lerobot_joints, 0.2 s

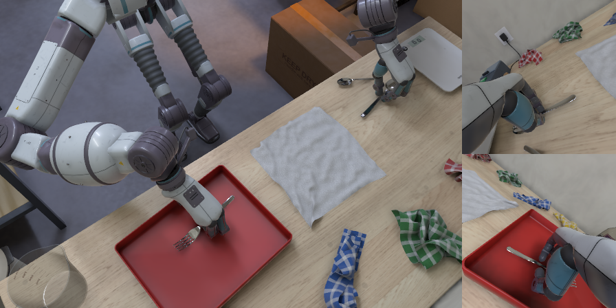R joints 80 58 -32 115 56 -81 30, 746 -319 858, 1 1 -100, 99 16 1, 8, tips 24 38 133, 26 78 135, 9 54 93. L joints 113 67 -73 121 54 -80 65, 726 314 871, 1 0 -100, -98 -19 -1, 1, tips 21 -46 153, 29 -68 154, 6 -67 154. Torso joints 277. Base. Camera 1067 -472 1790, -41 29 -87, 58 81 0
{"right_j1.pos": 79.9, "right_j2.pos": 58.0, "right_j3.pos": -31.7, "right_j4.pos": 115.1, "right_j5.pos": 56.0, "right_j6.pos": -81.4, "right_j7.pos": 30.1, "right_grip.pos": 7, "right_thumb_x.pos": 24.1, "right_thumb_y.pos": 38.0, "right_thumb_z.pos": 132.8, "right_index_x.pos": 26.4, "right_index_y.pos": 78.3, "right_index_z.pos": 135.2, "right_middle_x.pos": 8.7, "right_middle_y.pos": 54.4, "right_middle_z.pos": 92.8, "left_j1.pos": 112.5, "left_j2.pos": 67.3, "left_j3.pos": -72.7, "left_j4.pos": 121.0, "left_j5.pos": 54.3, "left_j6.pos": -79.9, "left_j7.pos": 65.0, "left_grip.pos": 1, "left_thumb_x.pos": 21.3, "left_thumb_y.pos": -46.1, "left_thumb_z.pos": 152.7, "left_index_x.pos": 29.3, "left_index_y.pos": -67.6, "left_index_z.pos": 154.2, "left_middle_x.pos": 5.9, "left_middle_y.pos": -67.3, "left_middle_z.pos": 154.3, "t1.pos": 276.9, "forward.pos": 0.0, "left.pos": 0.0, "turn_left.pos": 0.0}

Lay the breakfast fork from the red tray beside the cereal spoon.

{"right_j1.pos": 79.8, "right_j2.pos": 58.0, "right_j3.pos": -31.8, "right_j4.pos": 115.1, "right_j5.pos": 55.9, "right_j6.pos": -81.3, "right_j7.pos": 30.1, "right_grip.pos": 6, "right_thumb_x.pos": 23.9, "right_thumb_y.pos": 37.7, "right_thumb_z.pos": 133.5, "right_index_x.pos": 26.6, "right_index_y.pos": 78.7, "right_index_z.pos": 135.5, "right_middle_x.pos": 8.7, "right_middle_y.pos": 54.4, "right_middle_z.pos": 92.2, "left_j1.pos": 112.6, "left_j2.pos": 67.3, "left_j3.pos": -72.7, "left_j4.pos": 121.0, "left_j5.pos": 54.3, "left_j6.pos": -79.9, "left_j7.pos": 65.0, "left_grip.pos": 0, "left_thumb_x.pos": 22.6, "left_thumb_y.pos": -59.5, "left_thumb_z.pos": 147.9, "left_index_x.pos": 29.0, "left_index_y.pos": -57.4, "left_index_z.pos": 150.3, "left_middle_x.pos": 5.7, "left_middle_y.pos": -63.0, "left_middle_z.pos": 152.2, "t1.pos": 277.0, "forward.pos": -0.2, "left.pos": 0.0, "turn_left.pos": 0.0}
